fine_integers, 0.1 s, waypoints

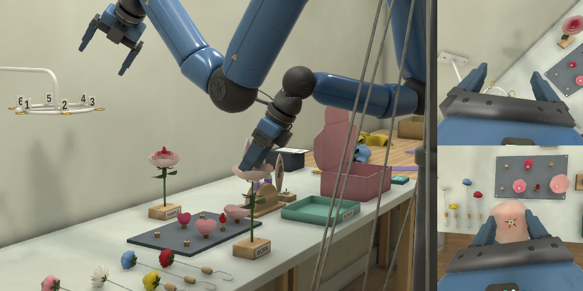R 337 -30 998, 49 8 -87, 16 -99 0, 63. L 648 118 1246, 68 -14 -72, -67 -52 -53, 94. Base. Camera -385 1310 1296, 51 -84 -16, -86 -52 0
33723,-2967,99831,-29866,-2332,-7989,6283,64811,11823,124564,-23222,13876,-10227,9400,0,0,0

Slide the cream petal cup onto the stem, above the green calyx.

33707,-3105,99305,-29905,-2302,-7976,6423,64867,11807,124555,-23190,13997,-10234,9400,15,-43,-4
